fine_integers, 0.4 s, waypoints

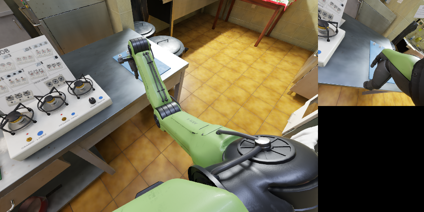R 683 -163 183, -2 0 -100, 100 -2 -2, 34, tips 15 13 124, 15 80 125, 7 44 74, -10 40 66. Base. Head -26 54. Camera 113 -34 672, 52 -25 -81, -44 -90 0
68285,-16325,18275,-22278,-21945,274,3422,1543,1267,12417,1506,8028,12549,658,4351,7424,-994,4045,6574,0,0,0,-4515,9507

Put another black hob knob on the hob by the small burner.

68451,-16159,18242,-22233,-21959,271,3419,1554,1272,12418,1530,8071,12554,659,4351,7433,-996,4053,6510,-2125,93,-958,-4502,9507
